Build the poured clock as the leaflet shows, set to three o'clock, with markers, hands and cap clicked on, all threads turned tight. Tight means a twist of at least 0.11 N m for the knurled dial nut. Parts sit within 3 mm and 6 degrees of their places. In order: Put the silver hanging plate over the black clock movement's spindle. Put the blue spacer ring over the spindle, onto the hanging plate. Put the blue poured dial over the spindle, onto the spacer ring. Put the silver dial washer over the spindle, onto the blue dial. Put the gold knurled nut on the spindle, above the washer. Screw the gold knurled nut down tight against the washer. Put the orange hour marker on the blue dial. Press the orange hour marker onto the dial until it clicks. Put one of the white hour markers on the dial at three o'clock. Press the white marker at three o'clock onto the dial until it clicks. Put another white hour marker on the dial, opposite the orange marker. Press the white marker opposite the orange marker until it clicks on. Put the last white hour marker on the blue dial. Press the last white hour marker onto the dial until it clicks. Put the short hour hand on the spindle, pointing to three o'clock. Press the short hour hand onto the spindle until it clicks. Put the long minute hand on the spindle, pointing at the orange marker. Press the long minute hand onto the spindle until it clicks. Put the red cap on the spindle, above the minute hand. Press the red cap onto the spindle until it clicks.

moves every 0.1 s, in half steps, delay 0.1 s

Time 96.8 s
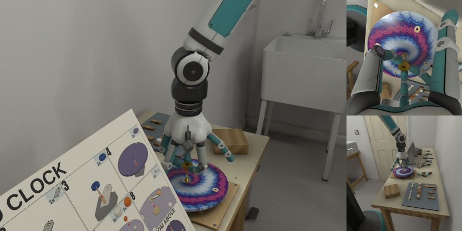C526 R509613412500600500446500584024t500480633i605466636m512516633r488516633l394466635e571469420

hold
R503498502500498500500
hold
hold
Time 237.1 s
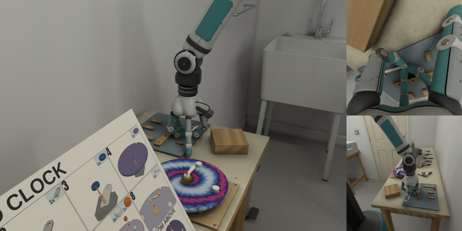C526 R513629480500600500405500530011t500487632i609464632m508511632r491511632l389464631e568484458

Ri497501502
Rl502501502
R502492501l501500500
R503482500
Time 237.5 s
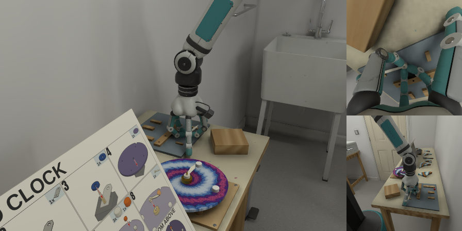C526 R513629480500600500405500530012t500487632i607465634m508511632r492512632l391465633e568483458

R503472490500492500500
R501468476500482500500i500500501r501499499l502501501
R500470453500468500500
R500476433500454500500
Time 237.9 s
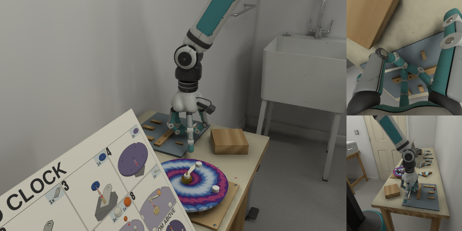C526 R513624477500600500403500524012t500487632i606465635m508511632r492512633l393465633e569479456

R499480417500444500500i501500499
R498480412500440500500
R498480412499438502500
R498480412497438500500
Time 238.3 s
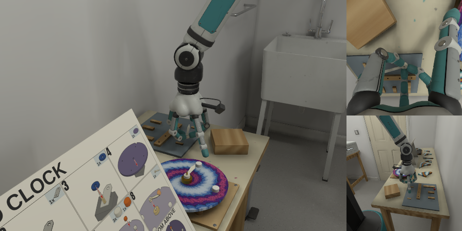C526 R512620460500600501401500484012t500487632i606466636m508511632r492512632l395466635e570474446

R499480410498438499500
R499480410500438500500
R499480410500438500500
R498480412500438500500
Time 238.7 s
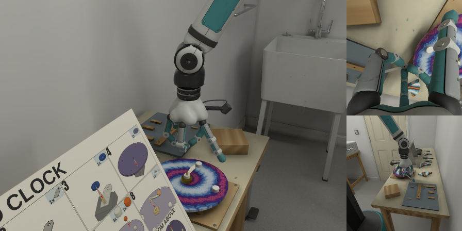C526 R511616440500600501420500440012t500487632i604466637m508511632r492512632l395466635e570470435

R497480416500440500500
R501482421498446499500
R500486433497454500500
R500492446499462502500
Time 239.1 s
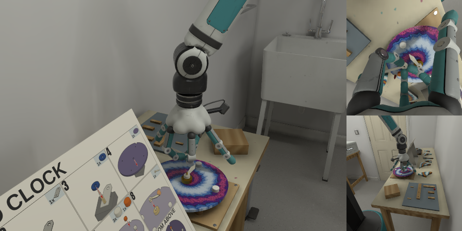C526 R510612421500600501454501411012t500487632i604466637m508511632r492512632l395466635e572468425

R501502461500472500500
R502510477498484499500
R502508491497492500500
R501502498499498502500
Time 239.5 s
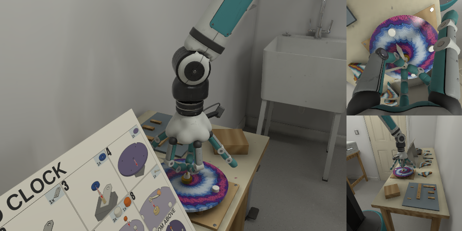C526 R510613412500600500475501403012t500487632i604466637m508511632r492512632l395466635e572469420

Rt500501500i504499496m499500500
hold
hold
hold
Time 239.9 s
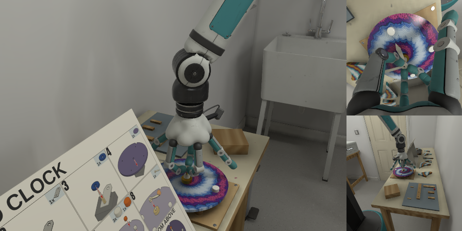C526 R510613412500600500476500403012t500487633i604466637m508512633r492512632l395466635e571469420

hold
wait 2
R503500500500498500500
R503504500
R502506501
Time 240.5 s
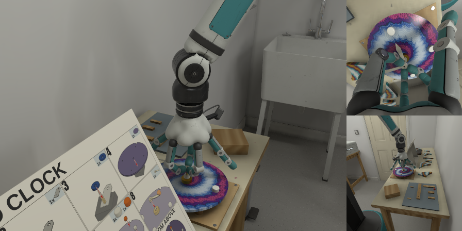C526 R510613412500600500476500403012t500487633i604466637m508512633r492512632l395466635e571469420

R502504501
hold
hold
hold
hold
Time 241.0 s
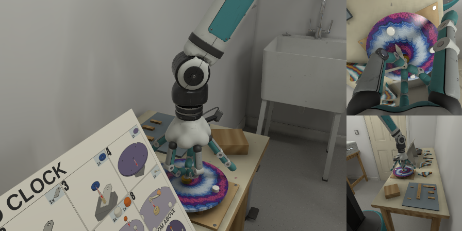C526 R510615412500600500477500403012t500487633i604466637m508512633r492512632l395466635e571470420

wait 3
R503500500500502500500
R503504500
R503506502
R503504502
hold
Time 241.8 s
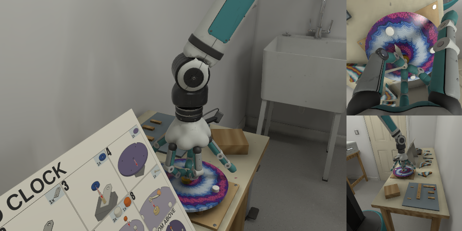C526 R510616412500600500476500403012t500487633i604466637m508512633r492512632l395466635e570471420

hold
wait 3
Rt500501499m500498499
hold
hold
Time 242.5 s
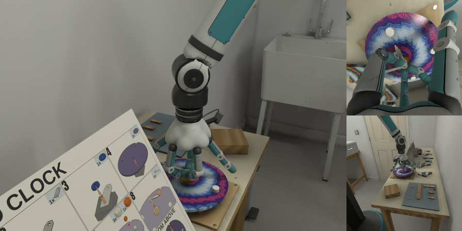C526 R510616412500600500476500403012t500487633i604466637m508512633r492512632l395466635e570471420

hold
R502500501502498501500
R502502501
R503502500
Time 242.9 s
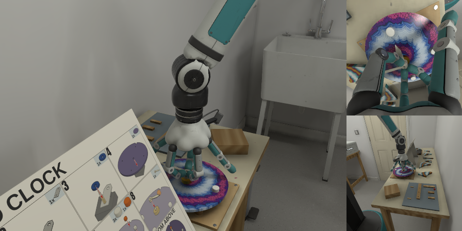C526 R509616412500600501476501403012t500487633i604466637m509511633r492512632l395466635e570471419

hold
hold
R503498502
hold
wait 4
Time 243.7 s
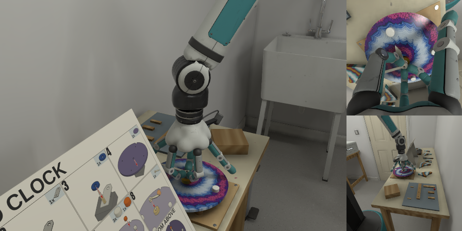C526 R510617412500600501477501403012t500487633i604466637m509511633r492512632l395466635e570472419

hold
Ri502499498m499500499r501500500
Rt500500499i501500500m500499500r500499500
Rt500499500m500501500r500501500
Rm501501500r499501500
Rt500499500
Rt500498500i499500501m501502500r499502500
Rt500496500i498500502m502503500r498503500
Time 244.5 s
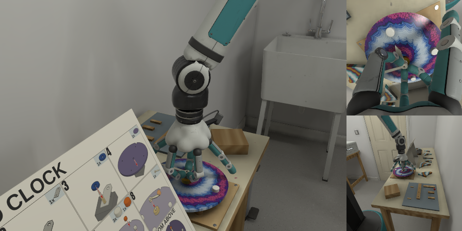C526 R510617412500600501477501403014t500485633i605467636m509513632r491513632l395466635e570472419

R503498500i504498497m502502500r498502500l496499498
Ri506498494l495498497
Ri507498494l495498496
R502488501i506498495l497499497
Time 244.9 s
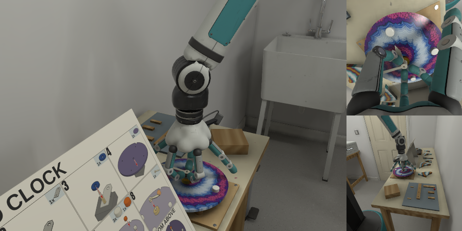C526 R510617412500600501477501403021t500482633i607465634m511515632r489515632l390464632e570472419

R502472501l498499498
R504470501i502499498l496499496
R504484501
Rl497499497
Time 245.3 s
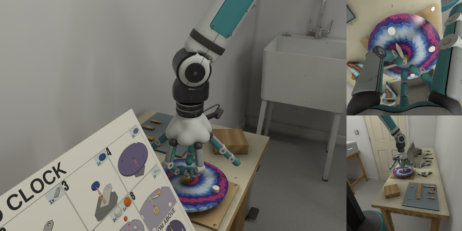C526 R510612412499600501477501403021t500482633i612464630m511515632r489515632l389464631e572469420

hold
Ri502499498
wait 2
Ri501500499
hold
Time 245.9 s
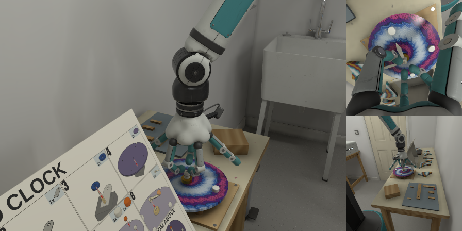C526 R510613412500600501477501403021t500482633i612463630m511515632r489515632l388464630e572469420

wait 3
Ri502499498
hold
hold
Rt500504500i501500499m498498500r502497500l499500499
Rt500505500m497496500r503496500
R502500501t500505500
Rt500504500m497496500r503496500
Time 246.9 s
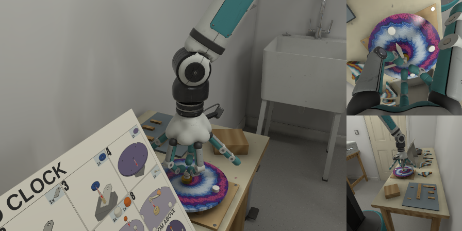C526 R510613412500600501477501403016t500485633i612464630m510513633r491513633l389464631e572469420

Rt500503498i501500499m498498498r502497498l499499499
Rt500501500m499499500r501499500l498499498
R503502500i502499498m499499500
R503510500498500499500i503499497r500500501
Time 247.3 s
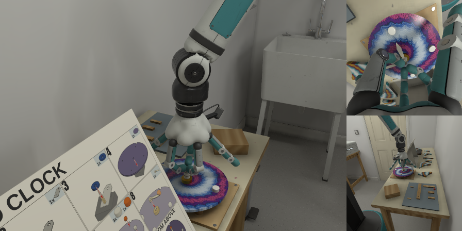C526 R509613412500600501477501403008t500489632i611464631m507510632r493510632l389464631e572469420

R503516500
R502518501
R503518500
R504524501
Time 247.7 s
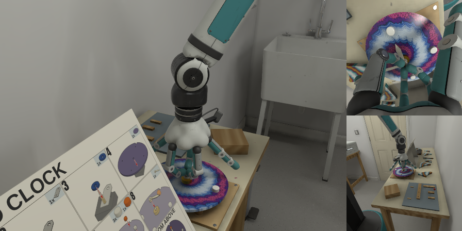C526 R509616412500600500477500403007t500489632i612464630m507509632r492510633l388463630e570471420

R503524500m500501502
R504524501t500499501i501500499m500501501r502499499
R504518501t500501501i499500501m499500501r502498499l502501501
R504508501i498501502l503501502
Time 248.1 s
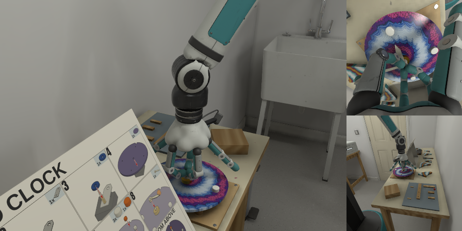C526 R509616412500600500477500403006t500489629i612464630m507508629r493509631l388463630e569472419

R504500501
R504492501
R504490501i499500501l498499498
Rt500501500r502498498
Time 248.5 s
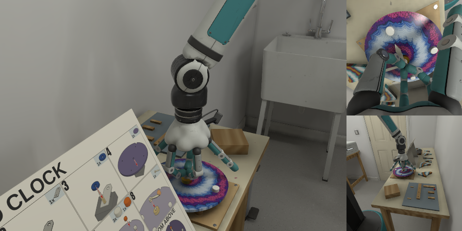C526 R509616412500600500477500403005t500490630i610465632m507508630r493509632l394466635e570471419

R503494502t500498502i503499497m500502502r500501501l493498493
R503496502l493498494
hold
Rt500495501i503499497m502504501r498503500l495498495
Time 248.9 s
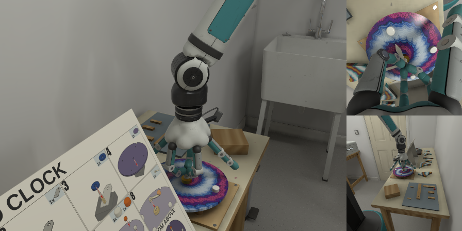C526 R509615412500600500477500403007t500489632i610464632m507509632r493509633l392465634e570471420

Rt500493500m504506500r497506499l497499497
R503496500t500494500
Rr498504500l497499497
hold
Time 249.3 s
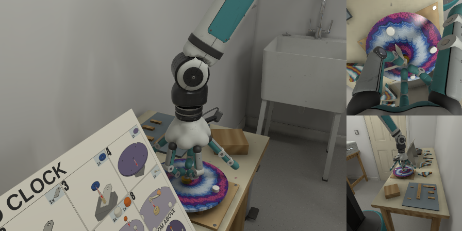C526 R509615412500600500477500403018t500483632i611464631m510514632r490514632l389464631e570471420

hold
hold
R502494501
R502488501
R504484501500500503500
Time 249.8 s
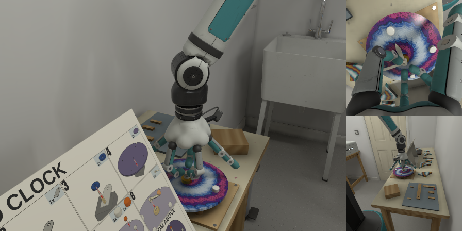C526 R509614412500600500477500403021t500482632i611464631m511515632r489515632l389464631e571470420

R504486501
hold
hold
hold
hold
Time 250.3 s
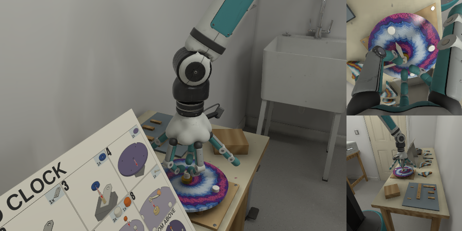C526 R510612412499600500477500403021t500482632i611464631m511515632r489515632l389464630e572469420

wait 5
R496488512500508500500t500499500
R490480527500518500500
R479488549500530500500
R472502566500542500500
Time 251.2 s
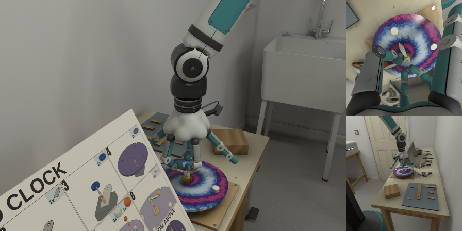C526 R508611414499600500470500405021t500481632i611464631m511515632r489515632l389464630e572468421

R465512578500550500500
R461514583500554500500
R459516586500556500500
R461514588500556500500
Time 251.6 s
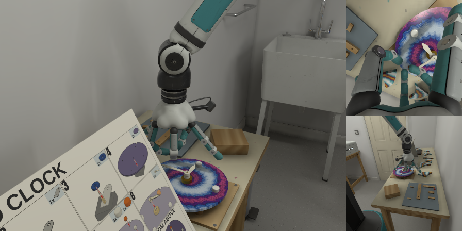C526 R500613431500600500438500421022t500481632i611464631m511515632r489515632l389464630e568473430

R462514586500556503500
R460514585500556503500
R460514585500556500500
R460514585500556500500
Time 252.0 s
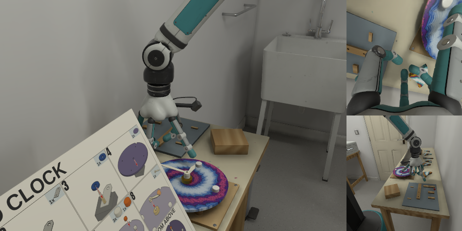C526 R491616450500600500411500455022t500481632i611464631m511515632r489515632l389464630e564482440

R460514585502556501500
R462514586502554501500
R463514582502552501500
R464512576502548501500
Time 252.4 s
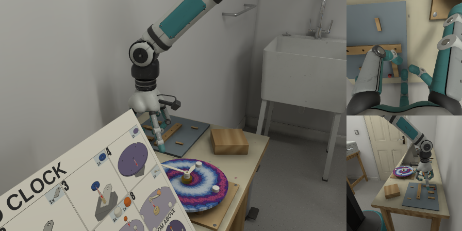C526 R481620468500600500400500496022t500481632i611464631m511515632r489515632l389464630e561495449

R470510565499542502500
R477508555499536502500
R485506541502526501500
R489504529502518501500
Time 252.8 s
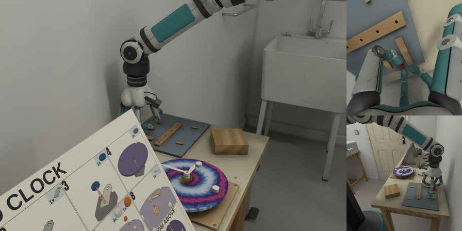C526 R474623483500600499404501529022t500481632i611464631m511515632r489515632l389464630e559510456

R495500514502510501500
hold
hold
hold
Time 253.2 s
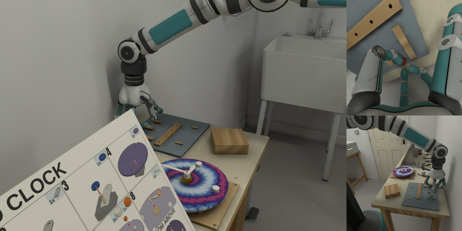C526 R472624487500600500407500537022t500481632i611464631m511515632r489515632l389464630e559515457

hold
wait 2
R500510503
R501522506
R502526504
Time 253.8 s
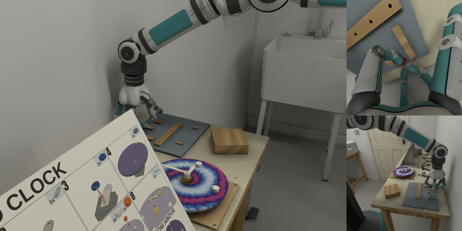C526 R472624487500600501407500537022t500481632i611464631m511515632r489515632l389464630e559517457

R502518501
R503508500
hold
hold
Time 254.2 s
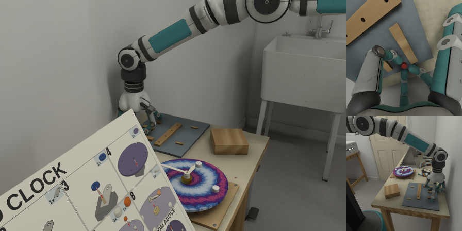C526 R472629488500600501407500537022t500481632i611464631m511515632r489515632l389464630e559522458

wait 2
Rt500503500m498497500r502497500l499500499
Rt500505500m497496500r502496500
Rr503496500
Rt500505500m497496500r503496500
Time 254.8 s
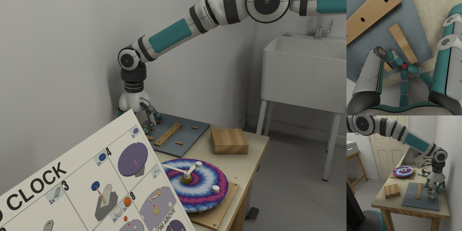C526 R472629488500600501407500537015t500484633i611464631m509513632r491513633l390464631e559522458

Rt500505500m497496500r503496500
Rt500505500m497496500r503496500
Rt500501499i501500499m499499499r501499499
Rt500501498i499500500l499500499
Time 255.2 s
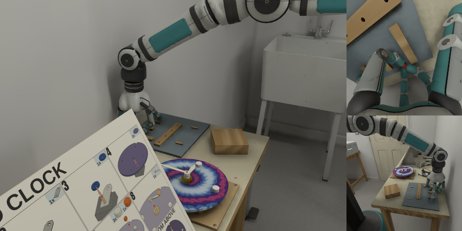C526 R472629488500600501407500537009t500487634i611464631m507510634r493510634l390464632e559522458

Ri499500501l501500500
hold
hold
R504490501t500501499i500500499l498499498
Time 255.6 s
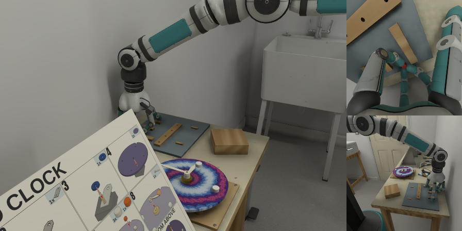C526 R472629488500600501407500537010t500487633i609465633m508510633r493510633l393465635e559522458

R504480501
R503462500
R506450495i498501502l497499498
R517444470
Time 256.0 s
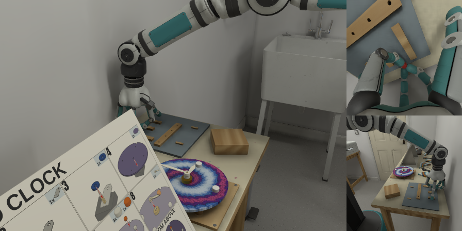C526 R472624487500600501407500537010t500487633i608465633m508510633r493510633l394465635e559517458

R533448442498498499500
R544462416
R553480400500498500500
R556488393500498500500
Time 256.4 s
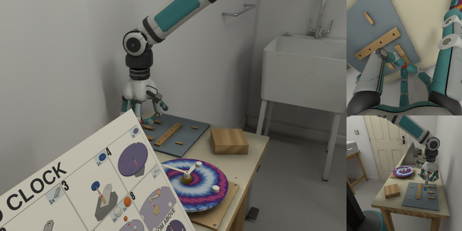C526 R479615473500600500407500536010t500487633i606466635m508510633r493510633l392465633e561497452

R556488393
R555490394498498499500
R557490395
R558490394498498499500
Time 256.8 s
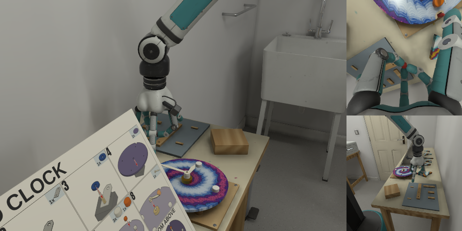C526 R491613449500600501406500534010t500487633i606466635m508510633r493510633l392464633e564481441

R555488394500496500500
R553490397
R550490405498498499500
R545494419
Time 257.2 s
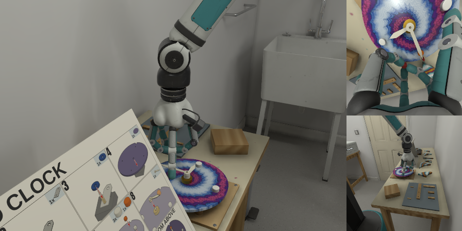C526 R502611426500600501405499533010t500487633i606466635m508510633r493510633l392464633e569472429

R537498433
R525506452
R517512470
R511510488
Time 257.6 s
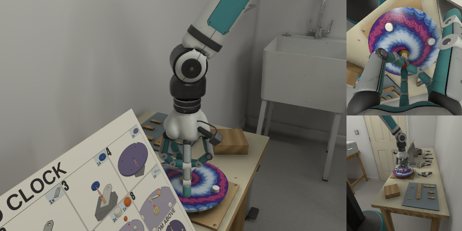C526 R509612413500600501405500532010t500487633i606466635m508510633r493510633l392464633e572469421

hold
R502498501
R502498501500498500500
hold
hold
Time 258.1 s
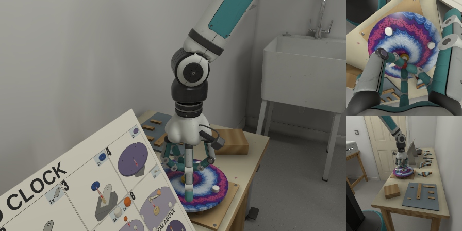C526 R509613412500600500405500532010t500487633i606466635m508510633r493510633l392464633e571469420

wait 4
R503500500
R503506500
R502510501
R502506501
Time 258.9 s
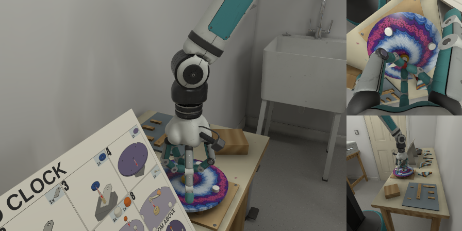C526 R509614412500600500405500531010t500487633i606466635m508510633r493510633l392464633e571470420

hold
hold
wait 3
Rt500500499r500499499
Rt500500501m500499500r500499500
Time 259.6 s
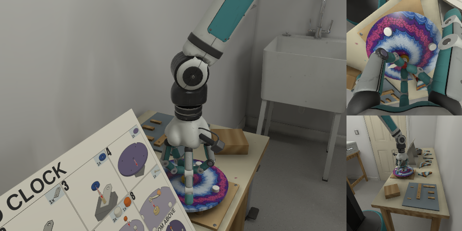C526 R509615412500600500405500531010t500487633i606466635m508510633r493510633l392464633e570471420

Rt500499500m500501500r500501500
Rm501501500r500501500
Rt500499500m501502500r499502500
Rt500498500m501502500
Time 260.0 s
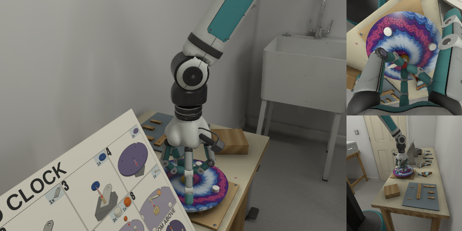C526 R509615412500600500405500531012t500485633i606466635m508511633r492511633l392464633e570471420

Rt500497500m502503500r498503500
Ri502499498l499500499
Ri504498496l497499497
Ri505498495r499501500
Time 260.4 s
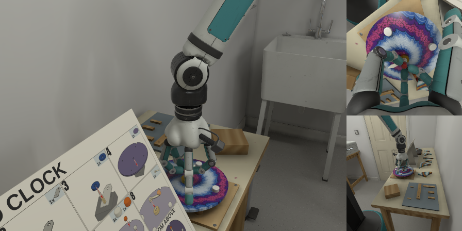C526 R509615412500600500405500531018t500483633i607465634m510514633r490514633l391465633e570471420

R504488501i505499496l497499497
R504470501
R502466501l498500499
R502480501l499500499
